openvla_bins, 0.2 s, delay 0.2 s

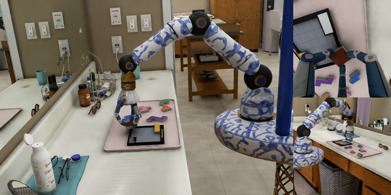R -73 105 1354, 1 95 32, -67 -23 70, 44, tips 0 -34 146, 20 12 144, -28 17 146. Base. Camera 591, -7 -94 -33

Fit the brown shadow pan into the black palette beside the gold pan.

148 128 130 130 150 136 52 128 128 128 127 126 127 128 128 128 128 128 128
